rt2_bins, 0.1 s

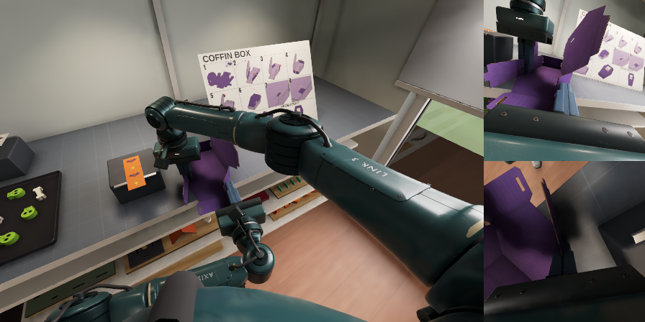R 555 31 854, -1 -8 -100, 11 99 -8, 1. L 471 -79 870, 100 7 0, 7 -100 7, 0. Base. Head -14 43. Camera 109 -20 1307, 71 -18 -68, -25 -97 0

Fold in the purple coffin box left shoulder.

0 128 128 128 128 128 128 255 128 128 128 128 128 128 254 128 128 128 128 128
